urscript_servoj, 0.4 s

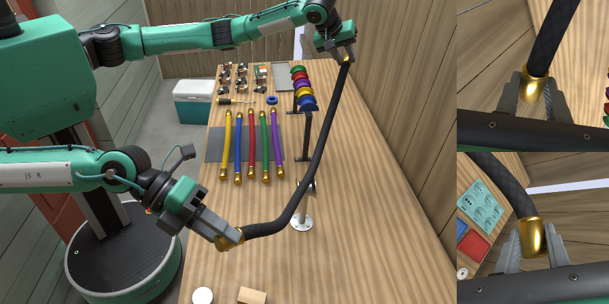R joints 93 -2 -91 48 60 -37 131, 886 143 391, 77 41 -49, 46 19 87, 29. L joints 76 68 -48 64 43 -94 -78, 612 804 399, 18 52 -84, -84 -36 -41, 29. Torso joints 708. Camera 1138 -1 828, -64 41 -65, 60 80 -8
servoj([1.6235, -0.0323, -1.5890, 0.8421, 1.0503, -0.6459, 2.2874]) # right
rq_move(189) # right
servoj([1.3228, 1.1870, -0.8430, 1.1149, 0.7476, -1.6405, -1.3649]) # left
rq_move(188) # left
set_torso([0.708])

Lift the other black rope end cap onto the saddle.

servoj([1.5664, -0.0702, -1.6260, 0.8683, 0.9484, -0.6382, 2.4425]) # right
rq_move(255) # right
servoj([1.2031, 1.1812, -0.8495, 1.2315, 0.7683, -1.6326, -1.1875]) # left
rq_move(211) # left
